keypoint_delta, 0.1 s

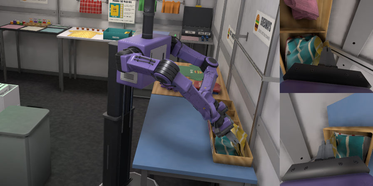R 530 788 1393, 72 67 -15, -68 74 4, 3. L 552 774 1573, 78 62 -11, 61 -79 -9, 2. Base. Camera 1709, 2 37 93, 100 -6 0

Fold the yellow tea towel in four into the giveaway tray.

R484511501502497500496503501 L485509501499503501493509502 B500500500
